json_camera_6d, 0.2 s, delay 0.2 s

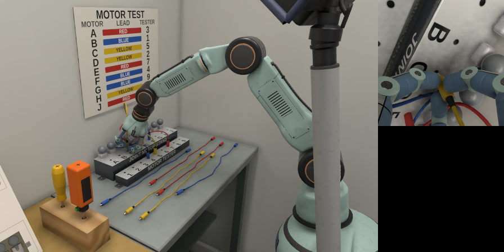R -234 76 1143, -39 73 56, -75 -61 26, 7, tips 0 -10 142, 11 5 134, -12 4 134. Base. Camera 587, 3 -93 -37
{"arm": {"position": [-0.234, 0.076, 1.143], "rotation": [-0.529, 0.317, -0.787, -0.752, -0.605, 0.262], "gripper": 0.007, "thumb": [0.000, -0.010, 0.142], "index": [0.011, 0.005, 0.134], "middle": [-0.012, 0.004, 0.134]}, "base": [0.000, 0.000, 0.000]}

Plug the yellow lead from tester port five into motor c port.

{"arm": {"position": [-0.234, 0.082, 1.146], "rotation": [-0.529, 0.317, -0.787, -0.752, -0.605, 0.262], "gripper": 0.000, "thumb": [0.000, -0.006, 0.140], "index": [-0.002, 0.000, 0.125], "middle": [0.001, 0.000, 0.125]}, "base": [0.000, 0.000, 0.000]}
